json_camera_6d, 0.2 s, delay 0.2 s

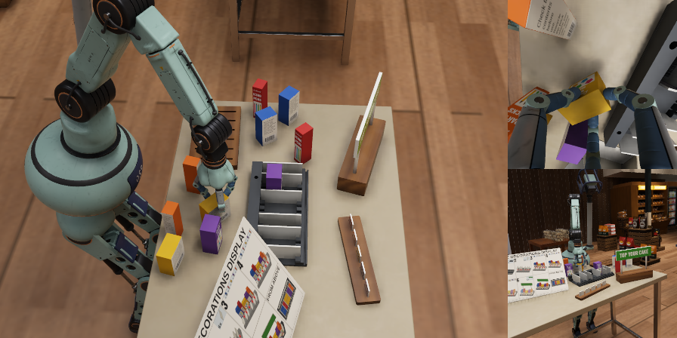R -95 78 1674, 2 66 75, 95 22 -21, 41, tips 0 -29 146, 23 13 145, -25 16 146. Base. Camera 1389, -2 -66 -75
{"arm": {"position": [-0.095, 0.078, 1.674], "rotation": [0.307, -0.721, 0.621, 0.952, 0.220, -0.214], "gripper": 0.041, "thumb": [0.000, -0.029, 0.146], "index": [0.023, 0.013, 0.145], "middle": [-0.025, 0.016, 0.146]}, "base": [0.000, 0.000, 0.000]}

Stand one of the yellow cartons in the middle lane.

{"arm": {"position": [-0.095, 0.048, 1.639], "rotation": [0.448, -0.680, 0.581, 0.894, 0.327, -0.306], "gripper": 0.026, "thumb": [0.000, -0.018, 0.143], "index": [0.014, 0.009, 0.142], "middle": [-0.015, 0.005, 0.141]}, "base": [0.000, 0.000, 0.000]}
